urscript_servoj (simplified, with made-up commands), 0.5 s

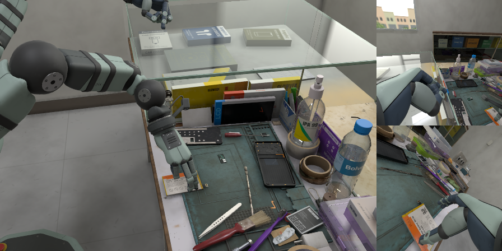R joints 127 -18 33 73 77 -31 53, 557 -119 42, 9 -6 -99, 28 -96 9, 75, tips 12 -4 105, 20 84 105, 5 83 105, -8 34 56. L joints 145 54 58 94 37 -24 -6, 566 194 281, 9 -76 -64, -99 -11 -1, 0, tips 18 -37 67, 15 -40 105, 5 -37 62, -8 -34 56. Torso joints 525. Camera 447 -674 620, 17 78 -61, 98 -21 0
right: servoj([2.2120, -0.3134, 0.5703, 1.2715, 1.3361, -0.5394, 0.9314])
right: rq_move(17)
right: set_thumb([0.012, -0.004, 0.105])
right: set_index([0.020, 0.084, 0.105])
right: set_middle([0.005, 0.083, 0.105])
right: set_ring([-0.008, 0.034, 0.056])
left: servoj([2.5324, 0.9500, 1.0040, 1.6371, 0.6485, -0.4206, -0.1041])
left: rq_move(255)
left: set_thumb([0.018, -0.037, 0.067])
left: set_index([0.015, -0.040, 0.105])
left: set_middle([0.005, -0.037, 0.062])
left: set_ring([-0.008, -0.034, 0.056])
set_torso([0.525])

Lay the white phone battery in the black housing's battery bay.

right: servoj([2.2436, -0.3277, 0.5510, 1.3046, 1.3075, -0.7061, 1.0749])
right: rq_move(16)
right: set_thumb([0.012, -0.005, 0.105])
right: set_index([0.020, 0.083, 0.105])
right: set_middle([0.005, 0.083, 0.106])
right: set_ring([-0.009, 0.034, 0.056])
left: set_middle([0.005, -0.036, 0.062])
